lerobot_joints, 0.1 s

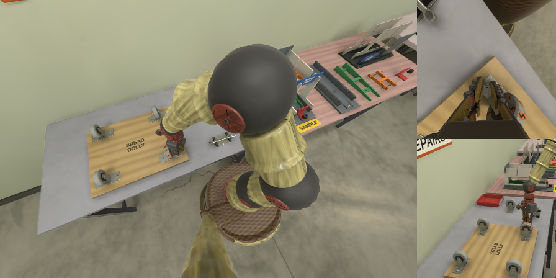R joints -36 -2 32 119 8 29 153, 347 256 50, 0 8 -100, -83 55 4, 20. Torso joints 239. Camera 33 176 800, 41 -13 -91, -29 -96 0
{"j1.pos": -36.3, "j2.pos": -2.5, "j3.pos": 32.3, "j4.pos": 118.7, "j5.pos": 8.1, "j6.pos": 28.5, "j7.pos": 152.8, "grip.pos": 15, "t1.pos": 238.7}

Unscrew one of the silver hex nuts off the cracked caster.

{"j1.pos": -36.4, "j2.pos": -2.5, "j3.pos": 32.3, "j4.pos": 118.8, "j5.pos": 8.1, "j6.pos": 28.4, "j7.pos": 153.0, "grip.pos": 0, "t1.pos": 238.7}
